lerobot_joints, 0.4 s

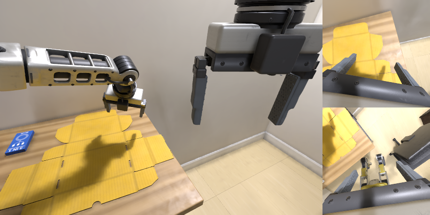R joints 134 36 -96 109 -49 98 -106, 325 -111 282, 0 0 -100, 0 -100 0, 110. L joints 109 19 -116 75 -97 70 -123, 616 140 104, 44 19 -88, 3 -98 -20, 110. Torso joints 312. Base. Head 0 31. Camera 132 1 409, 86 1 -51, 1 -100 0
{"right_j1.pos": 134.2, "right_j2.pos": 35.9, "right_j3.pos": -95.6, "right_j4.pos": 109.4, "right_j5.pos": -49.3, "right_j6.pos": 97.5, "right_j7.pos": -105.6, "right_grip.pos": 100, "left_j1.pos": 108.6, "left_j2.pos": 19.0, "left_j3.pos": -116.2, "left_j4.pos": 75.2, "left_j5.pos": -96.8, "left_j6.pos": 69.6, "left_j7.pos": -122.9, "left_grip.pos": 100, "t1.pos": 312.2, "forward.pos": 0.0, "left.pos": 0.0, "turn_left.pos": 0.0, "pan.pos": 0.5, "tilt.pos": 30.6}

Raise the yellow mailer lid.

{"right_j1.pos": 134.1, "right_j2.pos": 35.6, "right_j3.pos": -95.7, "right_j4.pos": 109.1, "right_j5.pos": -49.4, "right_j6.pos": 97.5, "right_j7.pos": -105.6, "right_grip.pos": 100, "left_j1.pos": 108.4, "left_j2.pos": 18.9, "left_j3.pos": -116.2, "left_j4.pos": 74.9, "left_j5.pos": -96.8, "left_j6.pos": 69.5, "left_j7.pos": -123.0, "left_grip.pos": 100, "t1.pos": 312.2, "forward.pos": 6.8, "left.pos": 0.5, "turn_left.pos": 2.5, "pan.pos": 0.5, "tilt.pos": 30.6}
